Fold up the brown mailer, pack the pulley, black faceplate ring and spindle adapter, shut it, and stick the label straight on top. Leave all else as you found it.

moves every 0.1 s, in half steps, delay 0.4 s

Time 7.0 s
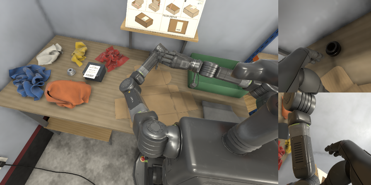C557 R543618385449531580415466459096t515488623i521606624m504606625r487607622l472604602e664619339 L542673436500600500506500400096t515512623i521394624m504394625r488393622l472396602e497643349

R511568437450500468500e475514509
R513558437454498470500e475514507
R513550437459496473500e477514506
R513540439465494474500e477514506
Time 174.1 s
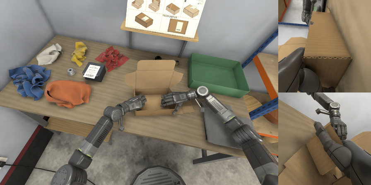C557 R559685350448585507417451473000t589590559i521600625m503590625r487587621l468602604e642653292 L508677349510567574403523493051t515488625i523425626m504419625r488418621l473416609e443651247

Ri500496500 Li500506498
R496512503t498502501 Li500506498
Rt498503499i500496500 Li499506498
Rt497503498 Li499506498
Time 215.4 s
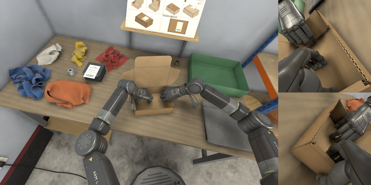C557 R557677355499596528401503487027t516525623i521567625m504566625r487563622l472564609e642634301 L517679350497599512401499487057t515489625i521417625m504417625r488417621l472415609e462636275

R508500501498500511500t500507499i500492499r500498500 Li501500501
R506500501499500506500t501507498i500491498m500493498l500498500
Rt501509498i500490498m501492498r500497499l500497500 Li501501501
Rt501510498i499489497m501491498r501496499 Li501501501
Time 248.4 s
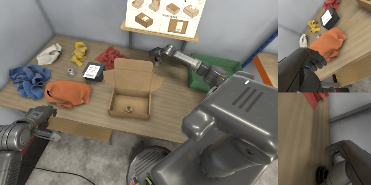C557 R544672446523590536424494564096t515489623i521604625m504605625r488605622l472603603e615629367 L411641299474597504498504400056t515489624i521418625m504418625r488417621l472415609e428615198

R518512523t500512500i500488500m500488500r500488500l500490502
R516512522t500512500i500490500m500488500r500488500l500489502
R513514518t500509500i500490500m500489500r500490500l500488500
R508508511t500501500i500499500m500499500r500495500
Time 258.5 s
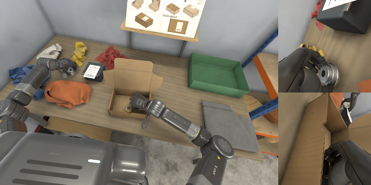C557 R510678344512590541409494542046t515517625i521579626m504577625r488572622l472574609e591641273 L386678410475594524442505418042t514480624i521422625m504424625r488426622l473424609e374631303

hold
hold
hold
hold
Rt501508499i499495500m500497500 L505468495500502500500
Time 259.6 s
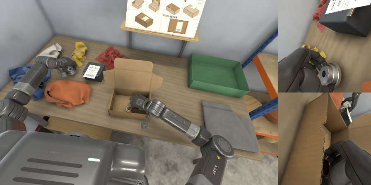C557 R510678344512590541409494542047t515516625i521580626m503577625r488572622l472574609e591641273 L387673410475594524441505419041t516481624i521423625m504426625r488430622l473428609e373629303

R502402487500502502500t500490500i500510500m501510500r500514500l501512500 L580448425500536500500e476486478
R510396486495506507500i500506499r500512500 L579462417500536500500e473488474
R520402486490510514500e518450499 L575470411500536498500
R531424492486514523500i500499500l500501500 L572478406500534498500
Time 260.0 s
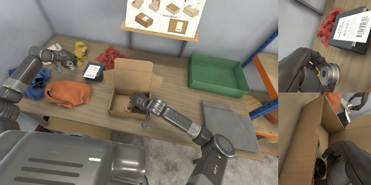C557 R510673344513591541409494542052t515514625i521582626m503580625r488575622l472577609e592639274 L398655403478593528430505429041t516481624i521423625m504426625r488430622l473428609e369624300

R540448497485518527500l499502500 L572482402500534498500
R544470498481520530500l499502499 L572490402498536500500
R545478500481522532500 L572490404498536500500
R545486502481522532500 L572488406498538498500
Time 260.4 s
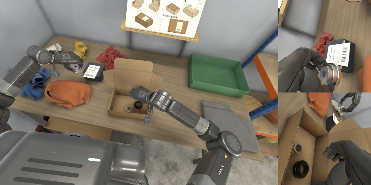C557 R511654342510592537411491545070t515504625i521590625m504589625r488590622l473589609e594629276 L413647388485593533415505448041t516481624i521423625m504426625r488430622l473428609e363621295

R545490502481522532500 L575488407498538498500
R545492502481520530500l499504499 L582490416498538498500
R545494502481520530500 L592494426498538498500
R547496502481520530500 L604500445500538498500e539512546
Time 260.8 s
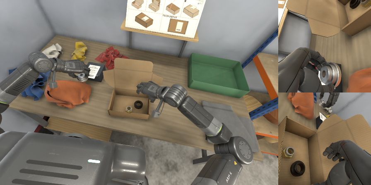C557 R519646341495597526421481558071t515504625i521589626m504589625r488590622l473589609e599628270 L427645369493593536405505470041t516481624i522423625m504426625r488430622l473428609e359621290

R545496502481520532500 L609508464500536500500e553512560
R545498502481522530500 L613518482500532500500e569520567
R545496502481522530500 L613524494498526500500t500485497m501502499
R543498500481520530500 L611528505498522500500
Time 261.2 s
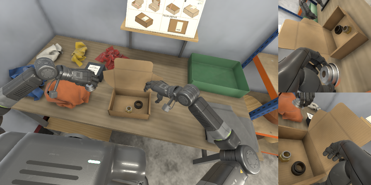C557 R527645341478596515435474572071t515504625i521589626m504589625r488590622l473590609e603629263 L444643352503594535400505495041t516481624i522423625m504426625r488430622l473428609e361622292

R543498500483520531500 L608530513500520500500
R543498500481522530500 L597528517500518500500
R545498500481522530500 L580524516500514500500
R543498500481520530500 L546512510
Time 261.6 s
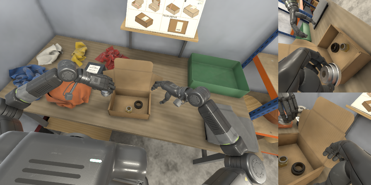C557 R535645342459591507452473584071t515504625i521589626m504589625r488590622l472592608e607631256 L466647348511594533402505518041t515481624i522423625m504426625r488430622l473428609e373626304

R541498503483520531500
R540498507481520530500 L498498498
R539498511481522530500
R538500518481522530500e501502494
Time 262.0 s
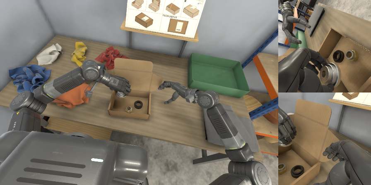C557 R542644342444583503469475592071t515504625i521589626m504589625r488590622l472592608e609632250 L484652351514594531404505529041t514481624i522423625m504426624r488430622l473428609e391630314

R539502525481522532500e498504500 Lt503485497m500502500
R538500542481520530500e491508520
R531502561483518528500e481514544
R516500589487514521500
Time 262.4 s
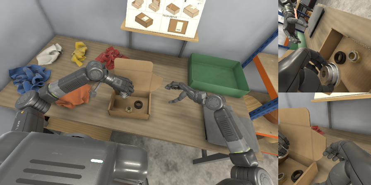C557 R550644344428569502486483598071t515504625i521589626m504589625r488590622l472592608e610634246 L488654352514594531405505531041t514481624i522423625m504426624r488430622l473428609e393630315

R501502606494508511500
R484500615
R471500609 L498496498
R440498584
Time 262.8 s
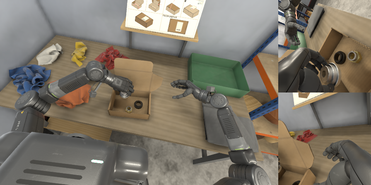C557 R559644352414551506505497600071t515504625i521589626m504589625r488590622l472592608e608635249 L488654352515594531405505531041t516481624i522423625m504426625r488430622l473428609e392630315

R418498553
R435498524e476496527
hold
R498496498
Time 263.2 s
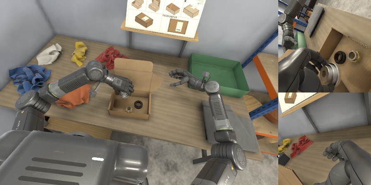C557 R557644374412546507508500600071t515504625i521589626m504589625r488590622l472592608e597636269 L488654352514594531405505531041t516481624i522423625m504426625r488430622l473428609e392630315

hold
R498498498
hold
hold
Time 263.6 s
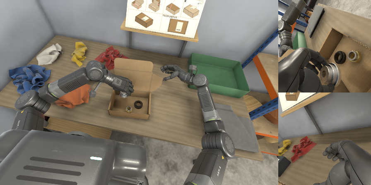C557 R545644382412547507508500600071t515504625i521589626m504589625r488590622l472592608e591635276 L488653352515594531405505531041t516481624i522423625m504426625r488430622l473428609e392630315

R497498496 L497496496
hold
R497498496
hold
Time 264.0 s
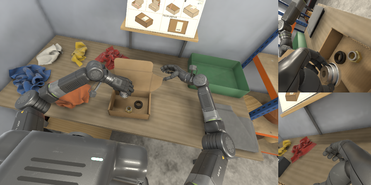C557 R546644382412547508508500600071t515504625i521589626m504589625r488590622l472592608e591635276 L488654352515594531405505531041t516481624i522423625m504426625r488430622l473428609e392630315

hold
hold
R499498496t500504500i500496500m500495500r500495500l500495501 L498520498
R497496494t500510500i500491500 L498544498e495518493
R497496492i500496500m500495500l500495501 L498560498e494524489
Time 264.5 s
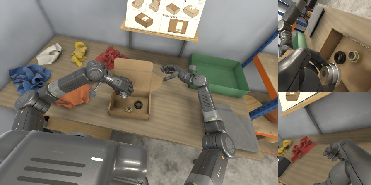C557 R545645382412547507508500600071t515504625i521589626m504589625r488590622l472592608e591636276 L488653352515594531405505531041t516481624i522423625m504426625r488430622l473428609e392630315

R495496493t500503500i500496500m500495500r500495500l500495500 L500558498e496524491
R497498492t500498500i500500499m500499500r500495500 L500558498
R497500492t500502500i500496500m500499500 L498556498
R497498492t500501500i500498500m500498500 L498544498
R497498492m500499500 L497536496
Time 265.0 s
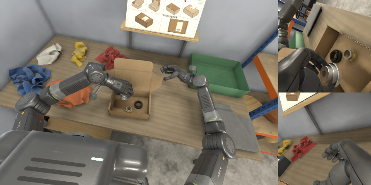C557 R545645381412547507508500600060t515509625i521584626m504585625r488586622l473587609e591636276 L488659352515594531405505531041t516481624i522423625m504426625r488430622l473428609e391633314

R497498492t501508499i500495500m500496500 L500526498
R497496492t500502500i500499500m499500500 L500522498
Rt500500499i500501500m500499500 L500512498
Rt500497500
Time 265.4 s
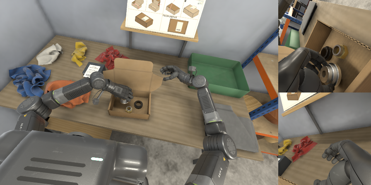C557 R544645380412547507508500600054t515512625i521580625m504583625r488581622l473583609e592636275 L488672352515594531405505531041t516481624i522423625m504426625r488430622l473428609e391638312

Rt500498500
hold
hold
L500500498t500493499i499506499m500501500
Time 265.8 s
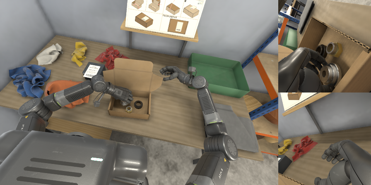C557 R544644379412547508508500600049t515515624i521579625m504581625r488581622l473583609e593636274 L488677352515594531405505531041t516481624i522423625m504426625r488430622l473428609e391640311

Lt501500500i500501500m500501500
Lt500501500i500499500m500499500r500499500l500499500
Lt500501500i500498500m500498500r500498500l500498500
Lt500502500i500498500m500497500r500497500l500497500
Lt500503500i500497500m500497500r500496500l500496500
Lt500510500i500491500m500491500r500488500l500487500
Lt500512500i500489500r500488500l500486500
Lt500508500i500492500r500489500l500490500
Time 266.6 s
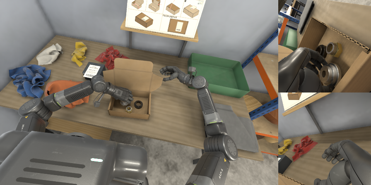C557 R544644379412547507508500600052t515513624i521580625m504580625r488581622l473583609e593636274 L488677352515594531405505531045t515483624i522421626m504425625r488430622l473428609e391641311

Lt500502500i499500500
Li500504500
L500496500t500498500i500504500
L498484500m500499501
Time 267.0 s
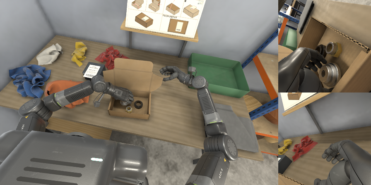C557 R544644379412547507508500600052t515513624i521580625m504580625r488581622l473583609e593636274 L488677352515594531405505531064t515492624i522411626m504416625r488417622l473413609e391641311

L498464498
L499440496
L499426492
L498410490500498500500
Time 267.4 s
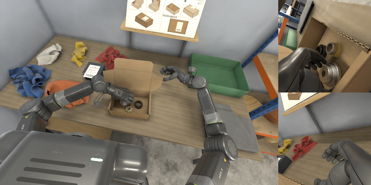C557 R544644379412547507508500600052t515513624i521580625m504580625r488581622l473583609e593636274 L488677352515594531405505531063t515492624i521414626m504415625r488414622l473412609e391641311

L498396488498492498500e499450514
L500392488496482499500
L500404490491472497500
L501422494489464498500
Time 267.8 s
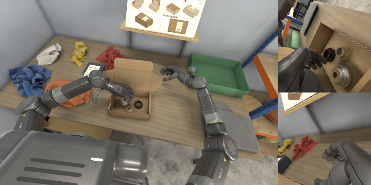C557 R544644379412547507508500600052t515513624i521580625m504580625r488581622l473583609e593636274 L488668351515594531405505531063t515492624i521414626m504414626r488414622l473412609e391637312

L500434498489460498500
L500442500489460498500
L500448498489460498500
L502454498489460496500
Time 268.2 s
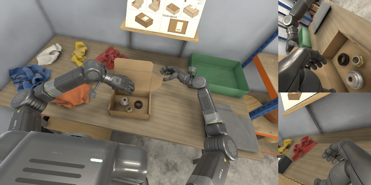C557 R544644379412547507508500600052t515513624i521580625m504580625r488581622l473583609e593636274 L488646349512595529402507517063t515492624i521414626m504414626r488414622l473412609e391627315

L502456498489460496500
L500458500487460498500
L500458500489460498500
L500460502489460498500e516464507
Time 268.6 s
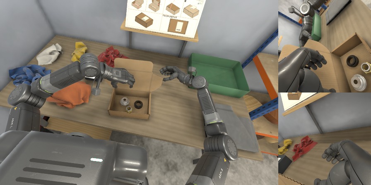C557 R544644379412547507508500600052t515513624i521580625m504580625r488581622l473583609e593636274 L488635349505597524401508488063t515492624i521414626m504414626r488414622l473412609e392620317

L502460500489460496500
L500460502489460498500
L500460502489460498500
L503458504489460498500
